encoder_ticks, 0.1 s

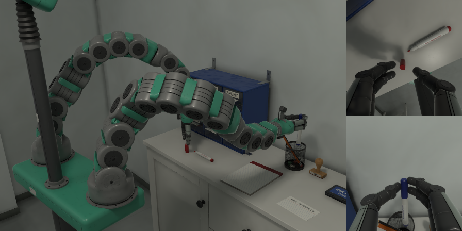R joints 31 12 27 30 -63 -16 80, 717 -568 228, 99 -11 0, -11 -99 0, 10, tips 0 -14 145, 12 13 146, -12 13 146. L joints -31 13 -4 21 7 20 82, 539 -125 70, 0 0 -100, -64 -77 0, 35, tips 0 27 145, 12 -26 147, -12 -26 147. Camera -593 -1223 820, 64 67 -37, 71 -70 -5
2395,2185,2355,2384,1328,1863,2962,10,0,-14,145,12,13,146,-12,13,146,1694,2192,2006,2285,2123,2271,2984,35,0,27,145,12,-26,147,-12,-26,147

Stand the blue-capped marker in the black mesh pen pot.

2394,2184,2356,2384,1333,1863,2955,0,0,-3,140,12,4,143,-12,4,143,1694,2192,2006,2285,2123,2271,2984,36,0,27,145,12,-26,146,-12,-26,146
